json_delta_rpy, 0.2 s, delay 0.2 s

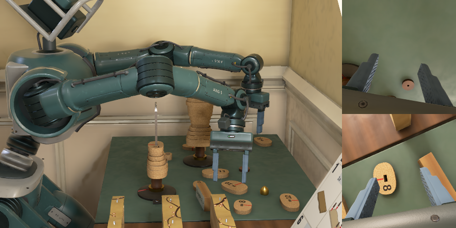R 521 -241 83, -9 -44 -90, -98 18 1, 63. L 639 130 106, 0 0 -100, 74 -67 0, 61. Base. Camera 318 -1600 644, 4 96 -27, 100 -4 0

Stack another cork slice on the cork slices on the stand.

{"right": {"position": {"x": 5.3, "y": -3.9, "z": -14.8}, "rotation": {"roll": -3.5, "pitch": 0.8, "yaw": -0.2}}}
